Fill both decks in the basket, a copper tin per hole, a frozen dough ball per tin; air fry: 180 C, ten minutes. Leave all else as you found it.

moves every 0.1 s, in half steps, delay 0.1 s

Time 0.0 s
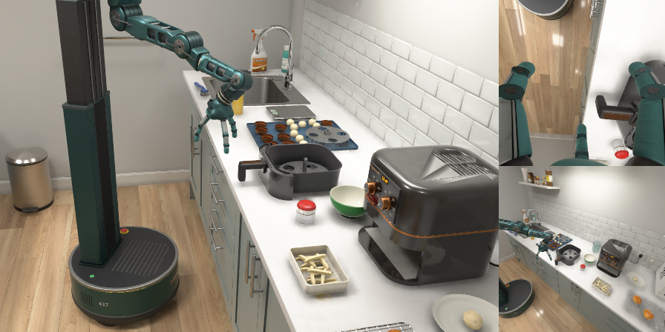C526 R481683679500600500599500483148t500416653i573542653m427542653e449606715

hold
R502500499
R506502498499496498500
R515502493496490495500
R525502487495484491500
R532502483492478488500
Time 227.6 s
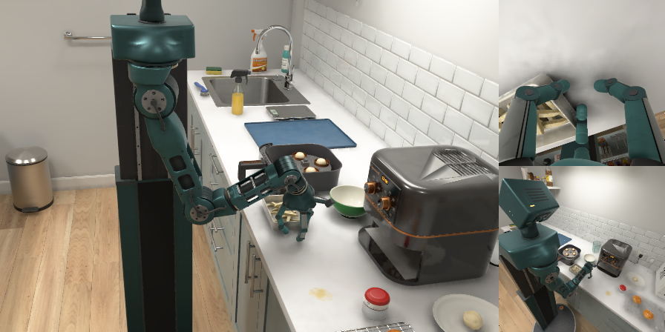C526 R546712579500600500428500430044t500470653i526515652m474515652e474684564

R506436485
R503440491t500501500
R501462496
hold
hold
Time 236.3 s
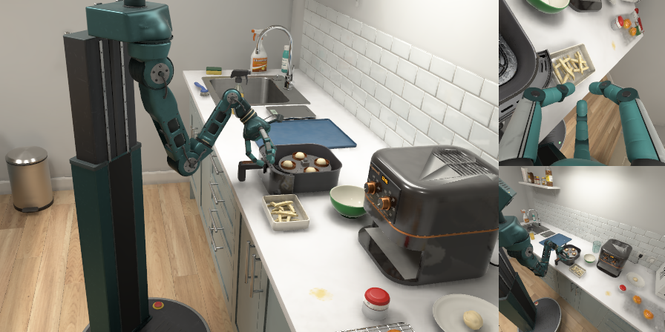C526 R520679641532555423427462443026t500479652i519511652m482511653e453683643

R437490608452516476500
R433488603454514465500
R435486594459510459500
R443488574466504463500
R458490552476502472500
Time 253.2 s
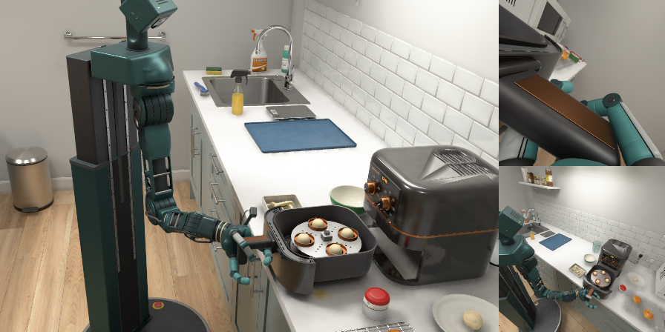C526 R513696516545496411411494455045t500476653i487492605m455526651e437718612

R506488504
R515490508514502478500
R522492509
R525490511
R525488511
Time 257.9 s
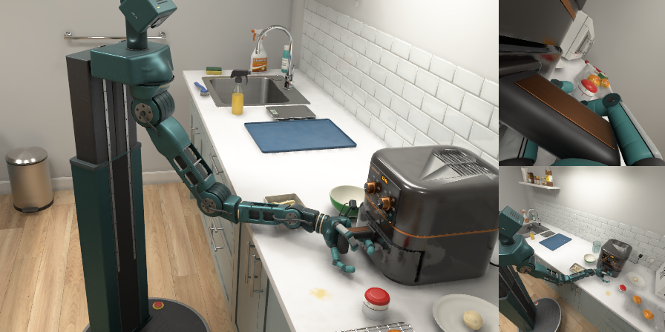C526 R585698534544496410410493456045t500476653i486492605m455526651e482700602

R503482497513500481500
R499482496
hold
Rm497502502
Rm495503502
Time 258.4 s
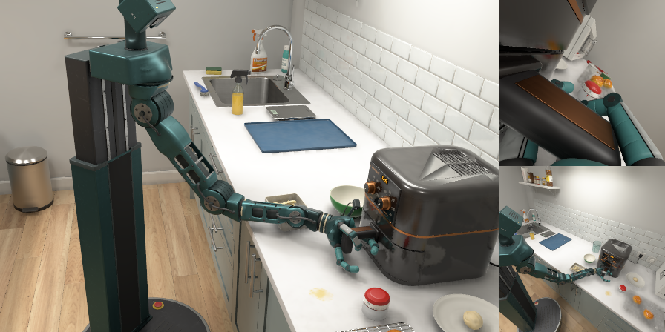C526 R588698535545496411411494455044t500477653i487492606m455526651e484699601

R492480494m495503502
R492482494512502485500m495503501
R490482495509504490500
R491480497504508494500m500500499
R491484497507510496500m504498499
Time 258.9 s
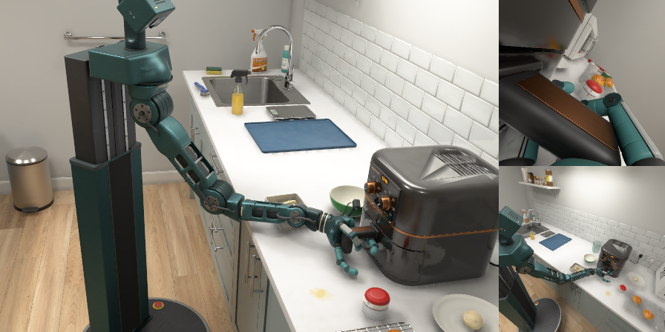C526 R588698535544498410411493456049t500477652i486492605m448530654e484699602

R491488497509510497500
R493488498505512503500
R493490498507512502500
R496492499510510499500
R496492499509508497500m501499500
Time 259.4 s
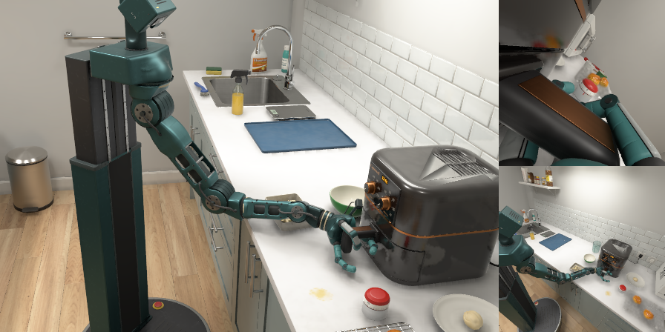C526 R587698535540500409409488460048t500478652i484491602m451528653e485698602

Ri496498495
Rm502499500
R497492499
Ri501501509
Ri505503513m500500499
Ri507504514m499501499
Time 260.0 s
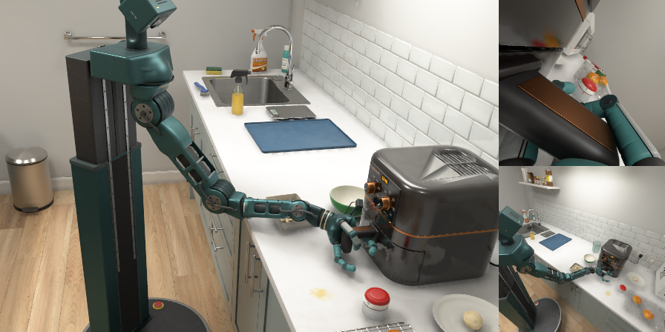C526 R587698535540500408409488461046t500478652i484491607m453527653e485698603

Ri509505514m497502499
Ri510505514m496502500
Ri510506513
R498494501506504498500i511507513m498501502
Ri512507512m500500502
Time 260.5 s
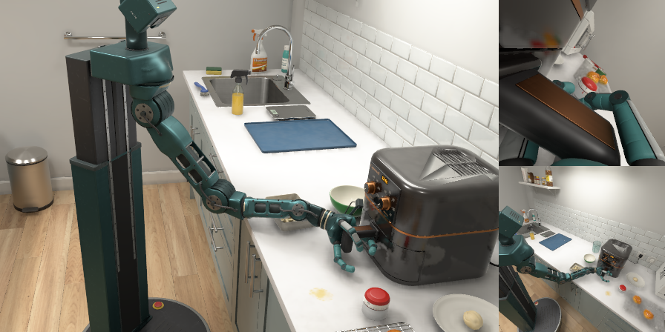C526 R586698535539501408408489461039t500478652i497498628m449529652e485698603

Ri513508511m503498502
Ri514508510m506496501
hold
hold
hold
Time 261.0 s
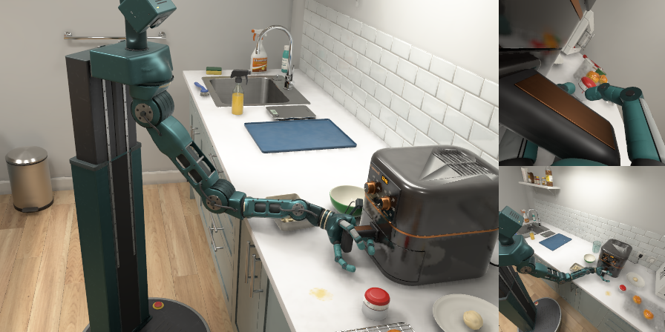C526 R586698535539501408408489462044t500479652i515509643m454527654e485698603

R498494501504504501500
R497494499503506503500
R496496499504508505500
R494498502504510505500i516509506m497502498
R492498503503510508500m494503496
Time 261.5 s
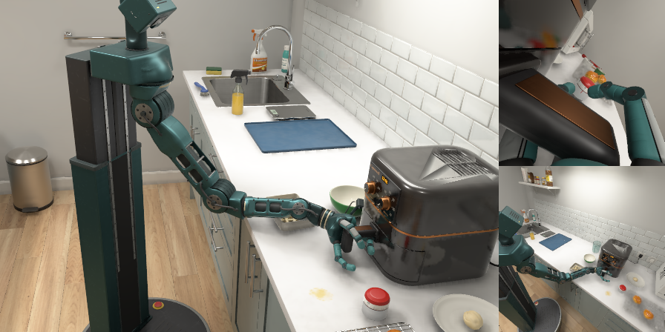C526 R586697535537501407408487464045t500479652i516510644m454526654e486698603

R492498501503510508500i517510505m493504495
R494498500503508508500i516509502m493504496
R492504503489506525500i515509501m499500500
R492504513492504522500m502499502
R489510525504504511500m504498503
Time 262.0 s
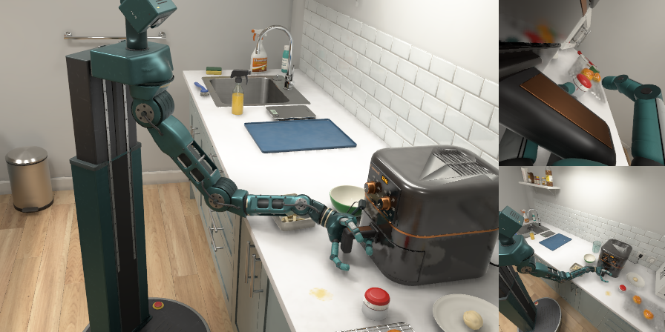C526 R585697536532498405409473470070t500479652i542524650m448530650e487697605

R489510531509502503500i503502501m503498502
R490508533508500504500
R490504533507500502500i501501502
R490502533507502502500
R489496542510502505500
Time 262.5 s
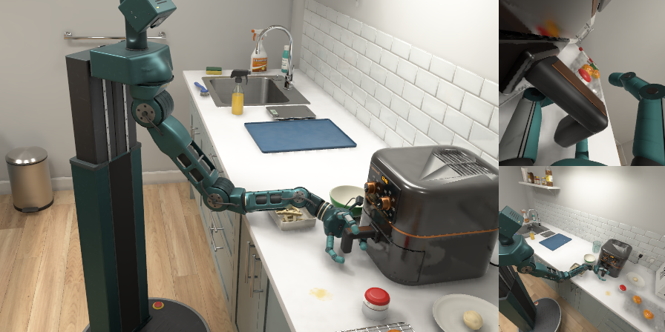C526 R582698544531505405409473469071t500479652i547527652m451528652e484700609

R487494549515500506500
R486492558516500505500
R485492556516500505500
R489492548514500504500
R491492537509500503500
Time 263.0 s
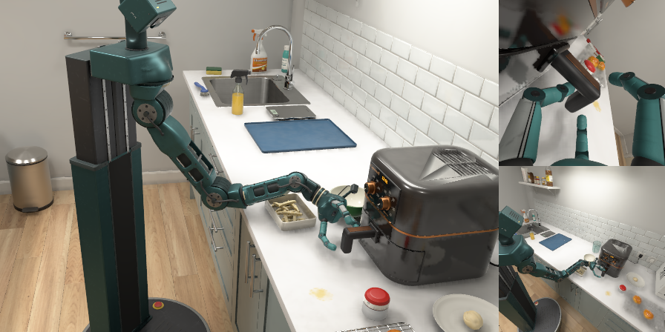C526 R579697558530519407410473465071t500479652i547527652m451528652e483702614

R494498519
hold
hold
hold
R500498500
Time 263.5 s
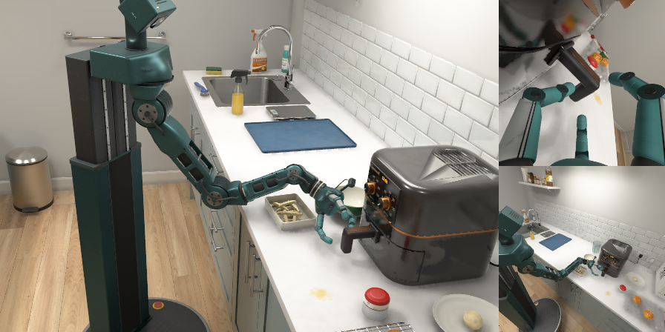C526 R578697561530522407410473464071t500479652i547527652m451528652e483702615

R498496501498500501500t500491500i498499500m503498500
R494486502486494509500i493496500m508496500
R488476502470484518500i490494500m511494500
R482464504456476527500i490494500m511494500
R480456504448472532500i490494500m510494500
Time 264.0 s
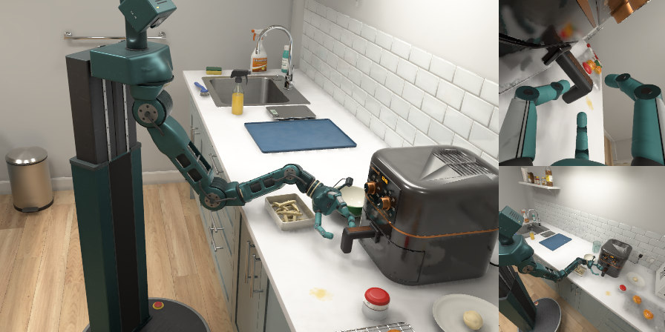C526 R576692562538509408419456463063t500470652i538522653m461523652e479705615

R484452508442470534500i490494500m510494500
R488454508439468533500i490494500m510494500
R492458507437470532500t500507498i492495498m508496498
R494462506434470531500t500500501i499499500m501500500
R496464506434472529500t500500501i499499500m501500500
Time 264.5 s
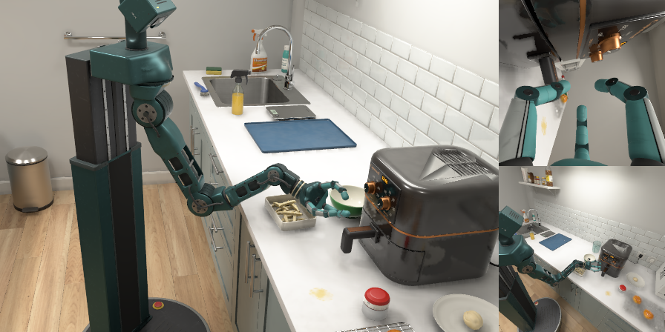C526 R573679565564477427447418480042t500473652i526515652m473516651e470710614

R497468503433474527500t500496501m501499501
R500472500431476527500
R499476498431478526500
R498478494428480524500
R500482494428482524500
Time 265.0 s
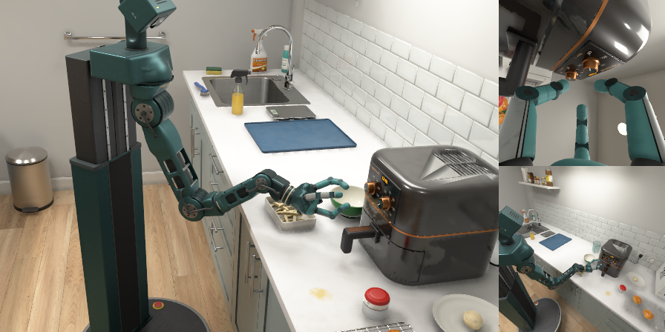C526 R573671565584460464468409527044t500469653i526515652m474515652e465711609

R502484493428484524500
R502484493427486522500
R506484492427486522500
R508482493427486522500
R511484494427488522500
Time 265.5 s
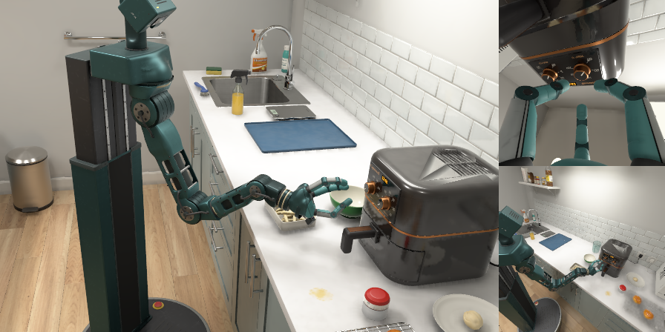C526 R574668565594466498478434572044t500469653i526515652m474515652e465710604

R515484493427488522500
R515484489427490522500
R514486485429492520500
R512488485441494518500
R509490489456494513500
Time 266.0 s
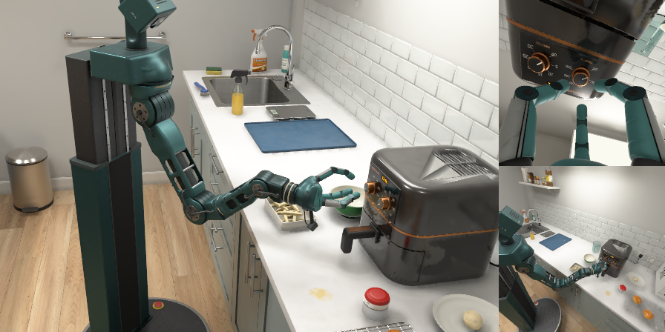C526 R578664562597492521478486597044t500469653i526515652m474515652e471705596

R504496494475496506500
hold
R500500500
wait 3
R500502500
R502506499
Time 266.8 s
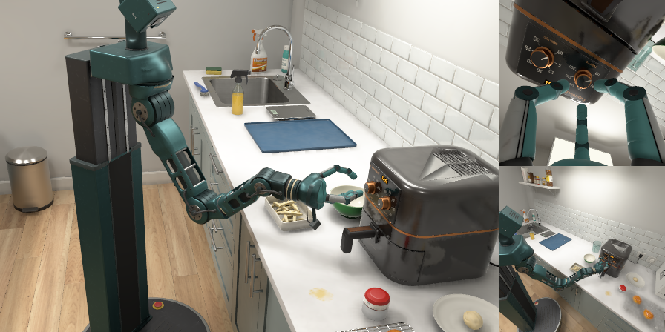C526 R579664561597500524476500597044t500469653i526515652m474515652e474703593

R504508499
R504506499
hold
hold
R500500500
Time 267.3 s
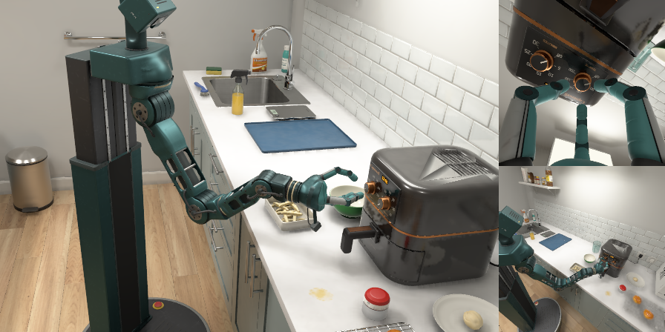C526 R580665561597500524476500597044t500469653i526515652m474515652e474703594

hold
R505500503
R519500506
R529500511
R534500512
R534500512
R530500509
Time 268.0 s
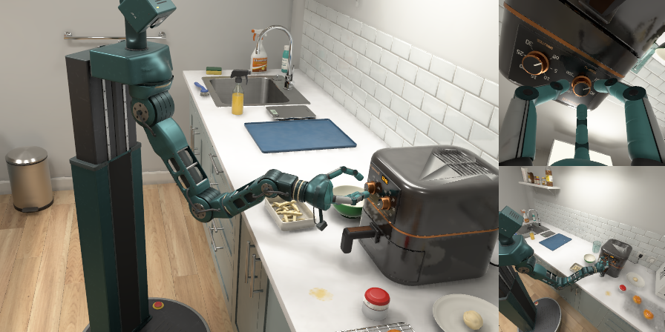C526 R586665563597500524476500597044t500469653i526515652m474515652e478701594

R523500507
hold
hold
hold
R500500500
Rt500502500i499499500m501499500
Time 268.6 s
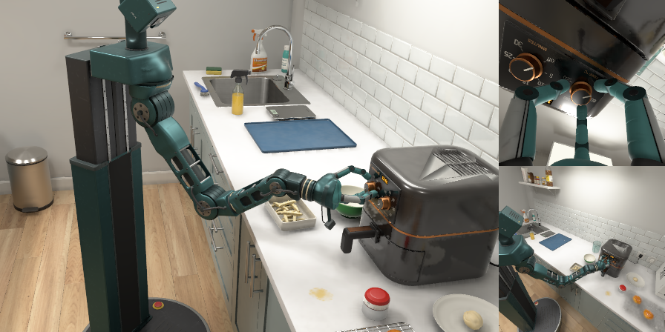C526 R590665564597500524476500597044t500469653i526515652m474515652e480699595

Rt500508500i494497500m506497500
Rt500509500i493496500m507496500
Rt500507497i492495497m508495497
Rt500515493i481489490m519489490
Rt500525486i471483480m530482479
